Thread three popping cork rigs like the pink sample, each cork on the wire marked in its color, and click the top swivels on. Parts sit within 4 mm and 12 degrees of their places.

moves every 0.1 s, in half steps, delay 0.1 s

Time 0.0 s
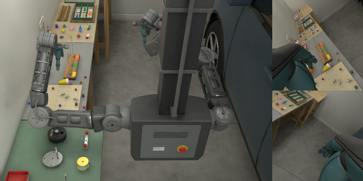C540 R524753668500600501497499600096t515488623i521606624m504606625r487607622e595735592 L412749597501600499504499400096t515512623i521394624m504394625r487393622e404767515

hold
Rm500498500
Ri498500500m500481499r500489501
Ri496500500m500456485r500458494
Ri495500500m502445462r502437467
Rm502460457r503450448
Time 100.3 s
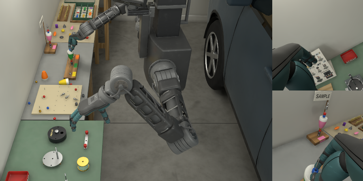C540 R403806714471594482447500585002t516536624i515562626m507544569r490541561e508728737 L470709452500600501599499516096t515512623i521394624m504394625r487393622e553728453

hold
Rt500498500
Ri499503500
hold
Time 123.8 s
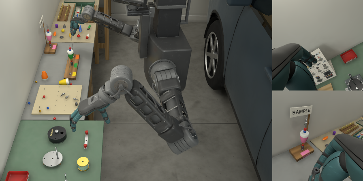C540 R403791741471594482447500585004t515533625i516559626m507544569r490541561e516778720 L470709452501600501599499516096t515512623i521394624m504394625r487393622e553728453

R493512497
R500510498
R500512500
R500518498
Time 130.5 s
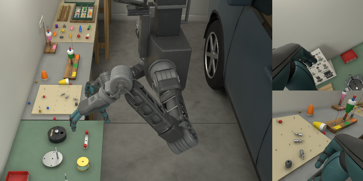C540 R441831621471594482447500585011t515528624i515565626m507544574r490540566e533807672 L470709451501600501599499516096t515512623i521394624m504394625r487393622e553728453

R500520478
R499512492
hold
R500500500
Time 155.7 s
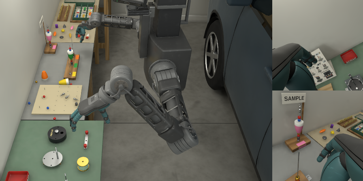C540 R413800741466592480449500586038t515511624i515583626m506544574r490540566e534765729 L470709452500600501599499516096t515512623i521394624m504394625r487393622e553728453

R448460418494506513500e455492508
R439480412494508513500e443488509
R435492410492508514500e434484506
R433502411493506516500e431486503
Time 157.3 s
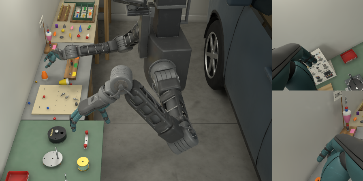C540 R370812677429567477469499595038t515511624i515583626m506544574r490540566e495787702 L470709451501600501599499516096t515512623i521394624m504394625r487393622e553728453

R514572508e519512492
R501548504500500502500e504508491
R498532498
hold
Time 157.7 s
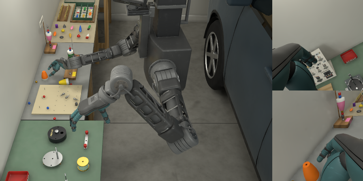C540 R373828678427564477470500595038t515511624i515583626m506544574r490540566e499791700 L470709452500600501599499516096t515512623i521394624m504394625r487393622e553728453

hold
hold
R500500502
hold
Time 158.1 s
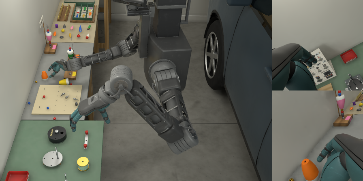C540 R373830678427564477470500596038t515511624i515583626m506544574r490540566e499791699 L470709452501600501599499516096t515512623i521394624m504394625r487393622e553728453

R500502502
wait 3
R489498506
R476500511
R460512514
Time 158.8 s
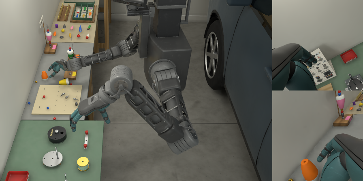C540 R372830679427564477470500596038t515511624i515583626m506544574r490540566e499791699 L470709452501600501599499516096t515512623i521394624m504394625r487393622e553728453

R453524511
R465530507
R480526504500502498500
R494520501
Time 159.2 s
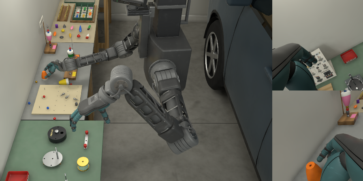C540 R364834681427564477470500595038t515511624i515583626m506544574r490540566e493791694 L470709451500600501599499516096t515512623i521394624m504394625r487393622e553728453

R498512500
hold
R500502500
hold
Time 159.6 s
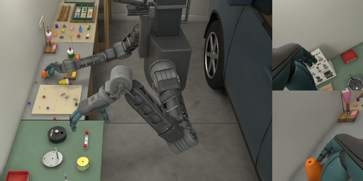C540 R363837681427565478471500596038t515511624i515583626m506544574r490540566e491792693 L470709452501600501599499516096t515512623i521394624m504394625r487393622e553728453

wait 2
Rt500506500i500496500
hold
Ri500495500
Rt500504500i500495500
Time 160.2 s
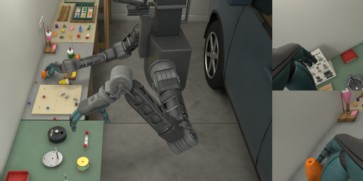C540 R363837681427565478471500596031t515516624i515579626m506544574r490540566e491792692 L470709452501600501599499516096t515512623i521394624m504394625r487393622e553728453

Ri500495500
Rt500504500i500495500
Rt500504500i500494500
Rt500504500i500494500
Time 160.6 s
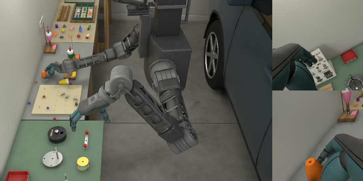C540 R363837681427565478471500596024t515519625i516573626m506544574r490540566e491792692 L470709452501600501599499516096t515512623i521394624m504394625r487393622e553728453

Rt500501500i500498500
Rt500505499i500495499m500500499r500500499
Rt500508498i500493498m500500497r500500497
hold
Rt501508499i501491498m500500497r500500497
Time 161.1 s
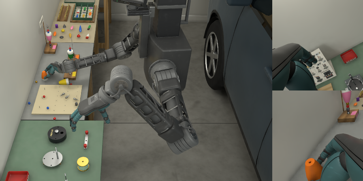C540 R363837681427565478471500596022t515521624i515571626m506544572r490540565e491792693 L470709452501600501599499516096t515512623i521394624m504394625r487393622e553728453

Rm500500497r500500497
Rm500500497
Rt500508499m500500497r500500497
hold
Rm500500497r500501498
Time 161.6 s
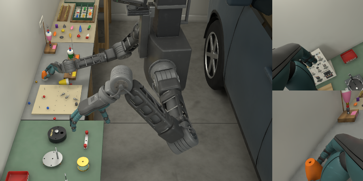C540 R363837681427565478471500596022t515521624i515571625m506544567r490541560e491792693 L470709452501600501599499516096t515512623i521394624m504394625r487393622e553728453

R500500498
hold
Rr500501499
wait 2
R498492500502500500500
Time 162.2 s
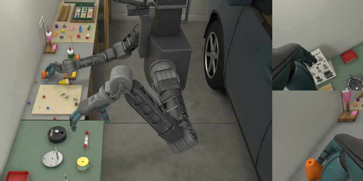C540 R363837681427565478471500596022t515521624i515571625m506544565r490542557e491792692 L470709452501600501599499516096t515512623i521394624m504394625r487393622e553728453

R498482498504500499500
R496468499512500500500e494490509
R498460498520500498500
R498454498528500497500
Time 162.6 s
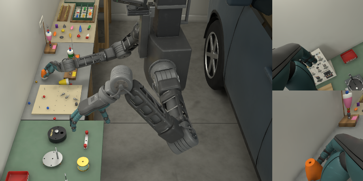C540 R362832681427566482471495596022t515521624i515571625m506544565r490542557e491791693 L470709452501600501599499516096t515512623i521394624m504394625r487393622e553728453

R500450500534500496500
R501450504540498497500
R503452508542498496500
R506454509540500497500
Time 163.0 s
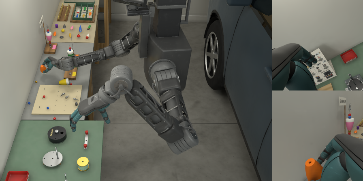C540 R362822682429570499470471591022t515521624i515571625m506544565r490542557e488789694 L470709452501600501599499516096t515512623i521394624m504394625r487393622e553728453

R508454511540500497500e490486514
R509456515540500495500e491484518
R509456517540500495500e493484518
R511458516540500497500
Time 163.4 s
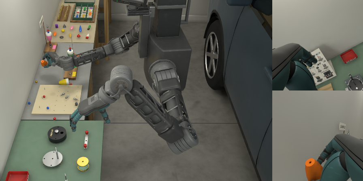C540 R364813686431570519469448579022t515521624i515571625m506544565r490542557e487786697 L470709452501600501599499516096t515512623i521394624m504394625r487393622e553728453

R513460516540500497500
R514462520540500497500
R514462522540500497500
R516464521542500494500
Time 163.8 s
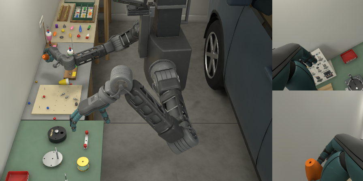C540 R367804690433563539468428561022t515521624i515571625m506544565r490542557e487783701 L470709452501600501599499516096t515512623i521394624m504394625r487393622e553728453

R520466521542500494500
R520466521540500497500
R520468523540500497500e508476531
R522468522540500497500
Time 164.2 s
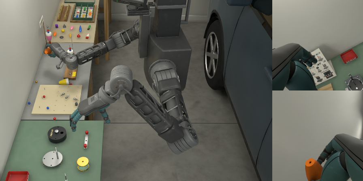C540 R371796695435551556465414538022t515521624i515571625m506544565r490542557e488780706 L470709452501600501599499516096t515512623i521394624m504394625r487393622e553728453

R524468522540500497500
R526472522540500495500
R526472522540500495500
R527472524540500497500
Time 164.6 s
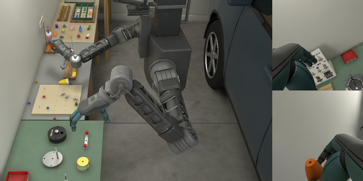C540 R377789700436535569462408511022t515521624i515571625m506544565r490542557e491775713 L470709451501600501599499516096t515512623i521394624m504394625r487393622e553728453

R529474525540500497500
R533476524540500497500
R533476522540500497500
R533478524540500495500
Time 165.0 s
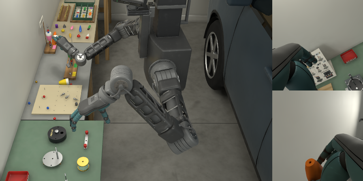C540 R383783705437515576460410484022t515521624i515571625m506544565r490542557e495769720 L470709452500600501599499516096t515512623i521394624m504394625r487393622e553728453

R533478524540500495500
R535480526540500497500
R535482526540500497500
R536486528540500495500
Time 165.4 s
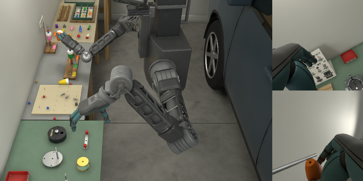C540 R390778710437494577458419459022t515521624i515571625m506544565r490542557e500760727 L470709452500600501599499516096t515512623i521394624m504394625r487393622e553728453

R536488530540500495500
R536492532540500497500t502508499i501492499
R537496534540500497500
R535502536540500497500
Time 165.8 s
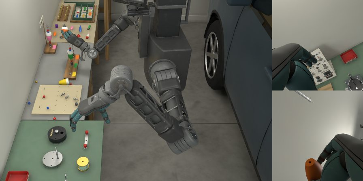C540 R398775717436474573455435438022t515521624i515571626m506544565r490542557e504750732 L470709452500600501599499516096t515512623i521394624m504394625r487393622e553728453

R533508537542500496500
R531516537540500495500
R529522537540500495500
R525528538540500497500
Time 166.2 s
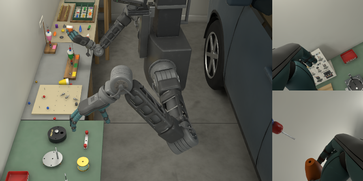C540 R404777724435456562454458422022t516521624i515571626m506544565r490542557e507743735 L470709452500600501599499516096t515512623i521394624m504394625r487393622e553728453

R521532537540500497500
R515534538540500495500
R509532539538500495500
R503524536532500496500
